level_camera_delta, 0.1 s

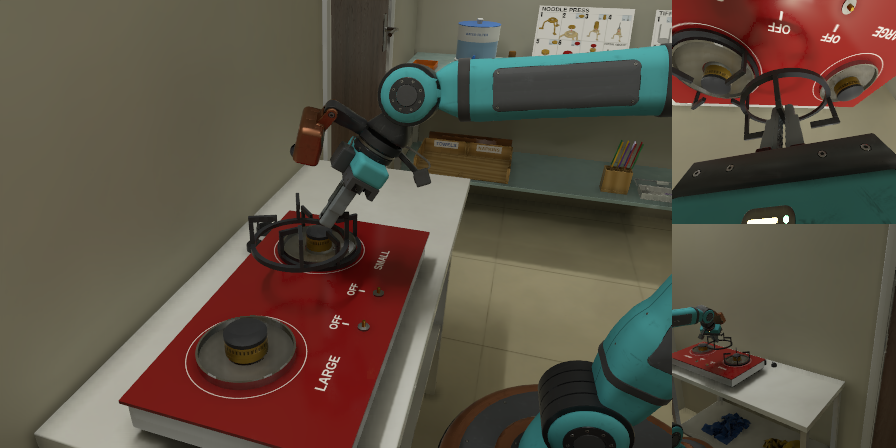R -10 390 748, -53 85 -4, 9 1 -100, 6. Camera 593, 0 47 88, 100 0 0

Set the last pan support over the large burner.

R467503435499482500494
